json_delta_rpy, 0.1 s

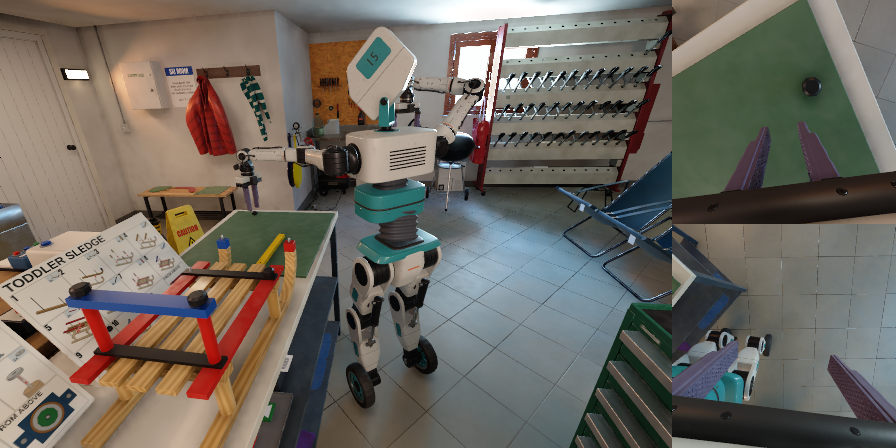R 321 -300 367, 0 0 -100, 0 -100 0, 128. L 541 468 81, -1 0 -100, 55 -84 0, 40. Base. Camera -947 746 602, 82 -41 -40, -46 -89 -4

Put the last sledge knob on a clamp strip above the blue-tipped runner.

{"left": {"position": {"x": 16.7, "y": -3.0, "z": -2.4}, "rotation": {"roll": -0.4, "pitch": 0.1, "yaw": 0.4}}}
